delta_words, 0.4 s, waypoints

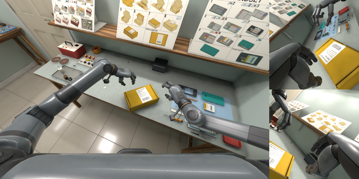R 194 510 355, -18 75 64, -23 -66 71, 41, tips 17 18 124, 26 75 125, 6 75 125, -13 40 67. L -41 528 431, 16 99 4, -96 16 -23, 43, tips 15 -16 123, 26 -75 125, 6 -77 125, -15 -76 121. Base. Head 0 54. Camera 1469, 0 81 58, 100 0 0

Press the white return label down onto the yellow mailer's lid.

R right 13 up 19 near 19 tipaway 0 open 1t500499500i500500501m500500500r500500500 L left 64 up 31 away 12 tipaway 0 close 2t501499501i500500500m500501500r499499500 B500500500
